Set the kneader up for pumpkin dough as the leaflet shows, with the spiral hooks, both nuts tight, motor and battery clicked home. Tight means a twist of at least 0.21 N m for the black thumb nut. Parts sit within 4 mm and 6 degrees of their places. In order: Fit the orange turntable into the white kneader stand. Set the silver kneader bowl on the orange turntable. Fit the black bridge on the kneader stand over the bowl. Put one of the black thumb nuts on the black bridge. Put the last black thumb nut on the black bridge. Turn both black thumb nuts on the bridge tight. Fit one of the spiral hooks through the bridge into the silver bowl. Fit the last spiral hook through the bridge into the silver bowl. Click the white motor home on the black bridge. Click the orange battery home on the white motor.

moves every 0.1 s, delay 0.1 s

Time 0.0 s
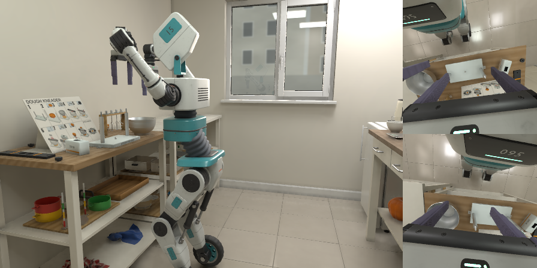C509 R421517717500600499467499406128e458462781 L393501667500600500466500406128e411455597

hold
R500497500 L500497500
R500491500e500491500 L500491500e500491500
R500483500e500482500 L500483500e500482500
R500477500e500478500 L500477500e500478500
R500475500e500478499 L500475500e500478501
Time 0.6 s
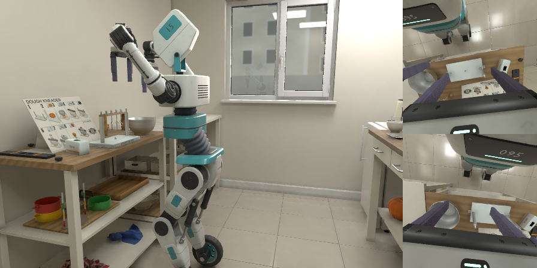C509 R421511717500600499467499406128e459458781 L393496667500600500466500406128e412451597

R500476500e500478499 L500476500e500479501
R500479500e500479500 L500479500e500479500
R500481500e500480501 L500481500e500479500
R500487500e499482502 L500487500e499481498
R500495500e500490501 L500495500
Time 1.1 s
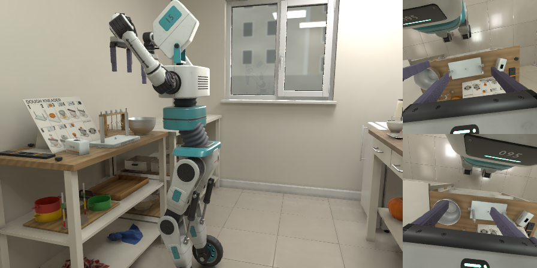C509 R421499717500600499467499406128e459446781 L393484667500600500466500406128e412439597

hold
hold
hold
hold
B500500499
B501500494
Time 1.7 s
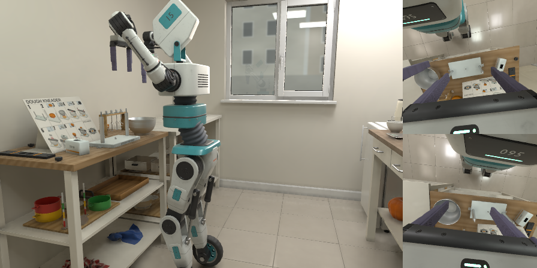C509 R422499717500600499466499406128e459444781 L393483667500600500466500406128e411437597

B501500486
B502500476
B503500467
L500499501 B504500458
R500500501 B505500450
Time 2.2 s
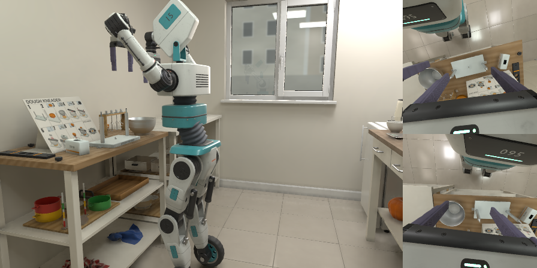C509 R424499722500600500459499409128e465444783 L392483675500600500458500409128e405437602

L500500501 B506500443
B506499436
B506499431
B507500426
R501500500 B507500423
